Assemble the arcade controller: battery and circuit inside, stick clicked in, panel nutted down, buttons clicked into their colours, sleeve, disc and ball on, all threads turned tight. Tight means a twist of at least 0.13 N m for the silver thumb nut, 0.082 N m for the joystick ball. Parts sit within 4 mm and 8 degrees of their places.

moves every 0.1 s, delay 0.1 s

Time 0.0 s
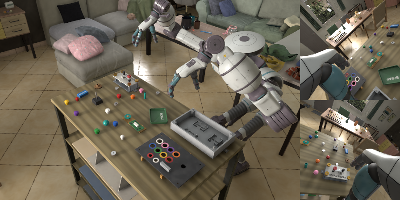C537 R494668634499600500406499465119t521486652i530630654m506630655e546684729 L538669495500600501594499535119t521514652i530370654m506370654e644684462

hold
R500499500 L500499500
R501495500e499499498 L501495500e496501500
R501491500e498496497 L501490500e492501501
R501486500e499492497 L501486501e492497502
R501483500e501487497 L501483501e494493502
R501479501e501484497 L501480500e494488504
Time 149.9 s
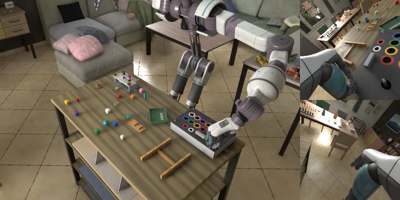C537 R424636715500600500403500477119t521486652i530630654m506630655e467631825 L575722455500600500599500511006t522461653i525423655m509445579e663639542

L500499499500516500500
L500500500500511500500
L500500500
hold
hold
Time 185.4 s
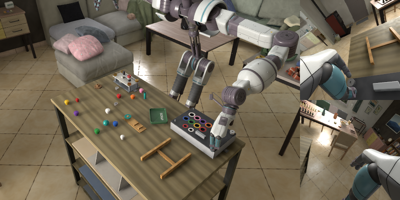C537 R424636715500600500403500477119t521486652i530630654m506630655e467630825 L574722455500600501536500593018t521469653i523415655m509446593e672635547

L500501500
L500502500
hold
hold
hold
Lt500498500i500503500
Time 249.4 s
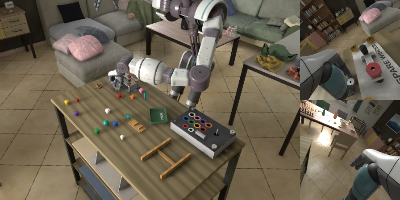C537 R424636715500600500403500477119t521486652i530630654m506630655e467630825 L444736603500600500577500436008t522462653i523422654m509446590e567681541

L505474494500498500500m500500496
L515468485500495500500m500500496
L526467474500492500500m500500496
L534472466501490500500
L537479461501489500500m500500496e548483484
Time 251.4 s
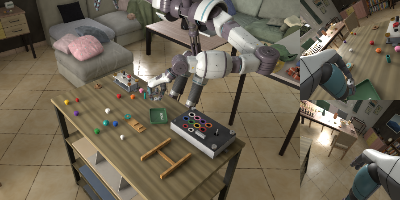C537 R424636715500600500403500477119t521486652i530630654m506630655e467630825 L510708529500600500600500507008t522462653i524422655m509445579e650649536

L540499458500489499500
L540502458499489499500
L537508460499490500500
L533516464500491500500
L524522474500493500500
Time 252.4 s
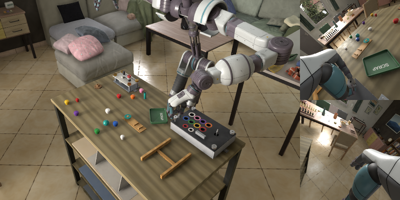C537 R424636715500600500403500477119t521486652i530630654m506630655e467630825 L532718504500600500596500529008t522462653i524422655m509445579e665641543

hold
hold
L500501500
L500502499500500501500
L500504500
L501506500
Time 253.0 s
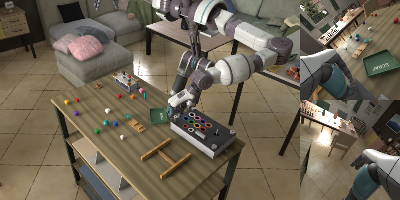C537 R424636715500600500403500477119t521486652i530630654m506630655e467630825 L532718504499600500596501529008t522462653i524422655m509445579e665641543

L500507500
L500506499
L500506500
L500506500
hold
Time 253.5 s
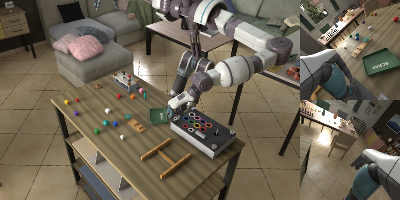C537 R424636715500600500403500477119t521486652i530630654m506630655e467630825 L533722504499600500596501529008t522462653i524422655m509445579e665642543

L500502500
L500500500
hold
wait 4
L495500498500500499500t501494499i501506498
L491499496501500499500t500499500i500501500
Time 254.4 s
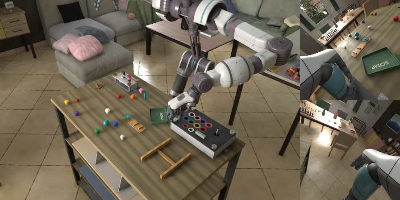C537 R424636715500600500403500477119t521486652i530630654m506630655e467630825 L532722504499600500596501529008t522462653i524422655m509445579e664643542

L490499492t500500499i500499500
L492500487t500497499i500497501
L491500485t500495499i500497501
L491500487t500493499i500497500
L503501494t502496499i499496500
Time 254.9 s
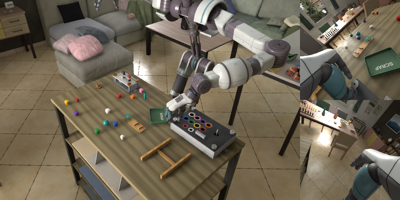C537 R424636715500600500403500477119t521486652i530630654m506630655e467630825 L529722499500600501596500529017t520470654i524421655m509445579e660646540

L520500500t503496499
L530500507t503497499
L528499511t501500500i500498500m500501504
L512500512t500502501i500498500m500501508
L496501510t499503501m500502509
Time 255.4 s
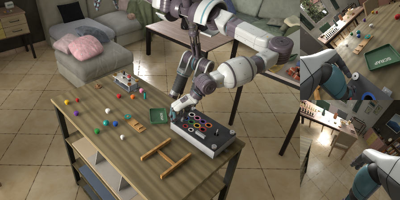C537 R424636715500600500403500477119t521486652i530630654m506630655e467630825 L539722501500600500596500529015t523466653i523415655m509446581e668639544

L487501511m500500507
L488501514m500500503
L494500516i501505499m500499502
L500499516i501506499
L506499514i501507499
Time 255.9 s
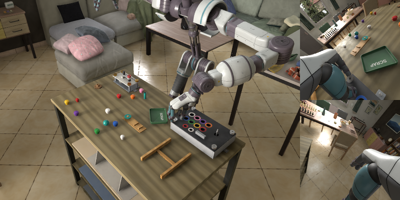C537 R423636715500600500403500477119t521486652i530630654m506630655e467630825 L535722506500600500596500529019t522468653i522411655m509446589e667640544

L507500511i501508499
L494501505i501509499
L479501499i500508498
L469501494i500503499
L472500491i499497500m500500501
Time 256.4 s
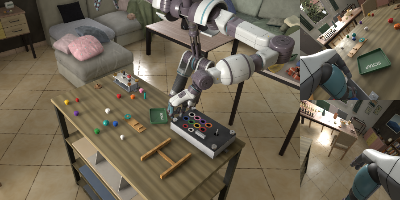C537 R424636715500600500403500477119t521486652i530630654m506630655e467630825 L532722510500600501596500529015t522468653i524421654m509446590e663644542

L488499489i499495501m500500502
L505499490m500500503
L514499489m500500502
L512500487t495499499
L505500484t494498499
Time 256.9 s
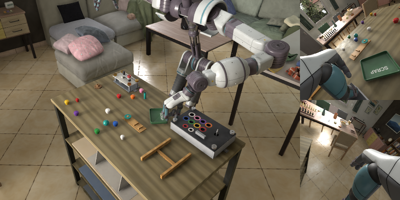C537 R424636716500600500403500477119t521486652i530630654m506630655e467630825 L529722505500600501596500529018t525470654i523416655m509446592e662645541

L499501483t494497499
L493500485
L492500488t498494499
L505499495t500494499
L522500501
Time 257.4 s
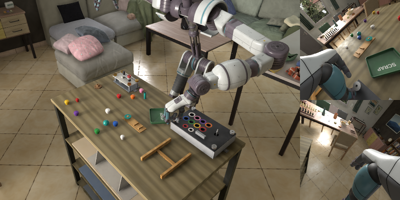C537 R424636715500600500403500477119t521486652i530630654m506630655e467630825 L528722498500600501596500529018t518469653i523416655m509446592e660647540

L531500507t502498500
L528499510t503501500
L512500511t503502501
L496501510
L487502511
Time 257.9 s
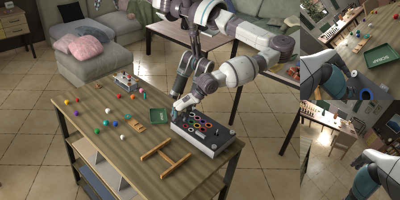C537 R424636715500600500403500477119t521486652i530630654m506630655e467630825 L539722501500600500596500529017t521467653i522414655m509446593e668640544

L488501514
L495500516i501505500
L501499516
L506500514i501506499
L506501511i501509499
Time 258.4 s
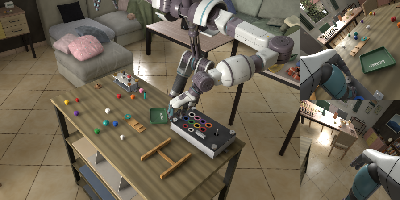C537 R424636715500600500403500477119t521486652i530630654m506630655e467630825 L535722508500600500596500529020t522468654i522410656m509446593e668640544

L494501505i501509498
L481500500i501509498
L480500499i500505499
Li499498501
Li499496501
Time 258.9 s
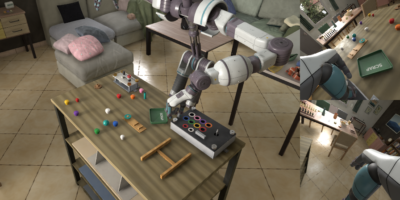C537 R424636715500600500403500477119t521486652i530630654m506630655e467630825 L531722510500600501596500529014t522468654i524421654m509446593e664643542

Li499496501
hold
hold
L499501499
L499501499
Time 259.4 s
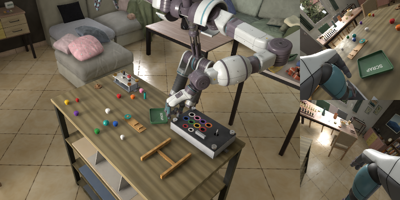C537 R424636715500600500403500477119t521486652i530630654m506630655e467630825 L531722510500600501596500529016t522468654i523416655m509446593e664643543

hold
L500500500
hold
hold
hold
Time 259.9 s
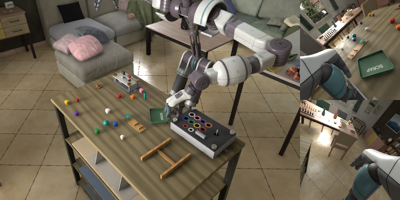C537 R424636715500600500403500477119t521486652i530630654m506630655e467630825 L531722510500600501596500529016t522468654i523416655m509446593e664644542

L489500496
L482500492e483510491
L489500489
L504500488
L512499488
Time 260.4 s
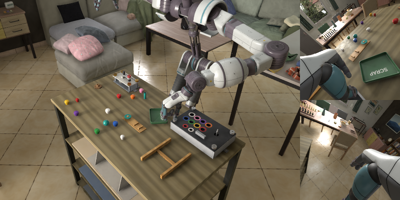C537 R423636715500600500403500477119t521486652i530630654m506630655e467630825 L526722507500600501596500529017t525469654i523416655m509446593e660646540

L512500487t494500499
L507500484t491499499
L500501483t492497499
L493500485t495495499
L492500488t497495499
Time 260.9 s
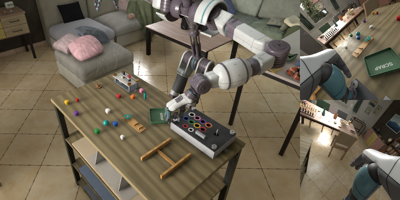C537 R424636715500600500403500477119t521486652i530630654m506630655e467630825 L530722500500600501596500529020t519471653i523416655m509446593e661645541

L505499495t500495499
L522499500t501496499
L531499507t503499500
L528500510t503501501
L511501512t503502501
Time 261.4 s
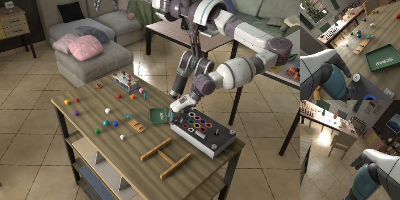C537 R424636715500600500403500477119t521486652i530630654m506630655e467630825 L538722500500600500596500529016t520467653i523416655m509446593e667641544

L496501510
L487501511i500500499
L488501514
L495500515i501504499
L501499515
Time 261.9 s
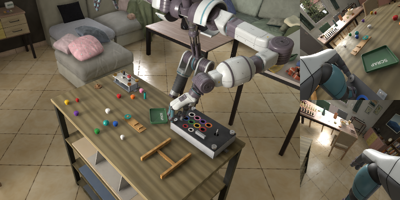C537 R423636715500600500403500477119t521486652i530630654m506630655e467630825 L535722505500600500596500529019t521468653i522413655m509446593e666641544

L507499514i501505499
L507500512i501507499
L494501506i500508499
L479501499i500508499
L469500494i500505499
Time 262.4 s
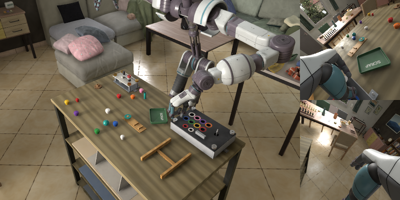C537 R424636715500600500403500477119t521486652i530630654m506630655e467630825 L533722510500600500596500529016t521468653i523418654m509446593e666642543

L472500490i500499500
L488500490i499497501
L505500490
L514499489499500500500i500498500
L512499486t495500500
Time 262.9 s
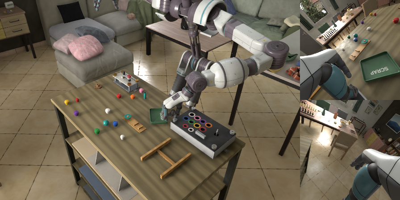C537 R424636715500600500403500477119t521486652i530630654m506630655e467630825 L528722506500600501596500529018t527469654i523416655m509446593e661646541

L506500483t493499499
L499501483t493497499
L493501485t495495498
L492500488t498494499
L506500495t500494499
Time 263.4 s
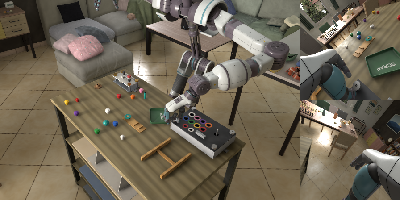C537 R424636715500600500403500477119t521486652i530630654m506630655e467630825 L528722498500600501596500529018t518470653i523416655m509446593e659647540

L522500501
L531499507t503500500
L528499510t503502501
L512500512
L496501510
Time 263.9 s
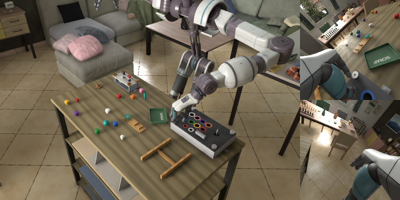C537 R424636715500600500403500477119t521486652i530630654m506630655e467630825 L539722501500600500596500529017t521468653i523415655m509446593e668640544

L487502511
L488502513
L495501515
L501499516i500504500
L507499515i501506500
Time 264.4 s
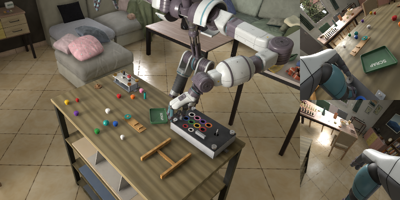C537 R423636715500600500403500477119t521486652i530630654m506630655e467630825 L535722507500600500596500529019t521468653i522411655m509446593e667641544

L507500511i501507499
L494501506i501510499
L479501501i501512498
L470500495i501509498e477518487
L472500490i500499500
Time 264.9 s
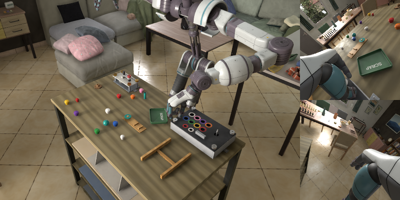C537 R424636715500600500403500477119t521486652i530630654m506630655e467630825 L530722509500600501596500529015t521468653i523420654m509446593e663644542

L488500489i499496501
L505501490i499495501
L513499488
L512500486
L506501483t493499499
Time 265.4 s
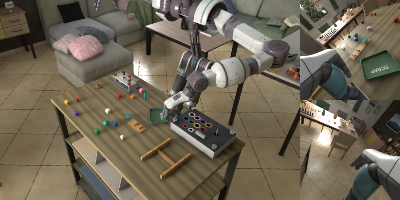C537 R424636716500600500403500477119t521486652i530630654m506630655e467630825 L528722505500600501596500529017t528469654i523416655m509446593e661645541

L501501481t489499499
L496501481
L495502481
L506502485t484489498
L518503491t483484498
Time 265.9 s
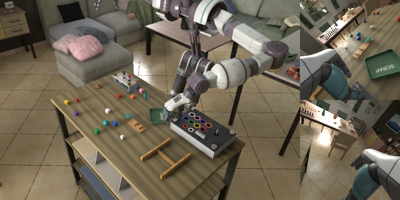C537 R424636716500600499403500477119t521486652i530630654m506630655e467630825 L528722500501600501595499530030t534481654i523416655m509446593e660646540

L516504503t481481497
L505504519t495494499
L498500519t502501501
Lt506504501
Lt506504501
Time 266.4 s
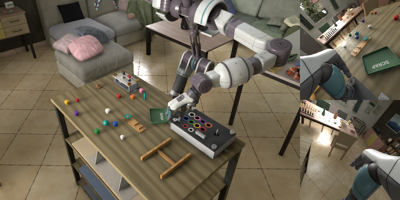C537 R424636715500600500403500477119t521486652i530630654m506630655e467630825 L532723504500600500596500529015t519466653i523416655m509446593e664643542

Lt503502500
Lt501501500
hold
Lt499499500i500503500
L501499501t499496500i501506500
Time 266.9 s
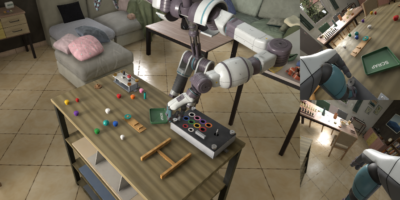C537 R424636715500600500403500477119t521486652i530630654m506630655e467630825 L532723504500600500596500529016t522467653i523416655m509446593e664643542

L501499501
L501499501t500496500i501506500
L501500500500501501500t500496500i500503500
Li500501499
L500500500500501500500t500496499i501507498
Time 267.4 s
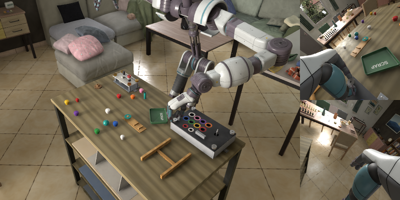C537 R424636715500600500403500477119t521486652i530630654m506630655e467630825 L533722504499600500596501528009t521463653i523421655m509446593e664643543

L500500500500501500500t501486495i503519494m500500497
L500500500500503500500t503475491i505529489m500501496
L500500500500506500500t503472490i505530488
L500499500500510500500m500500496
L500499500500514500500m500500496
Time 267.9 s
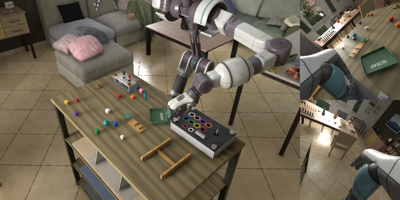C537 R424636715500600500403500477119t521486652i530630654m506630655e467630825 L532722504500600500598500520006t522461652i524424654m509446588e664643542

L500499500500517500500m500500496
L500499501500518500500m500500496
L500499501500518500500
L501499501501518500500t499474490m500500496
L501499501501518500500
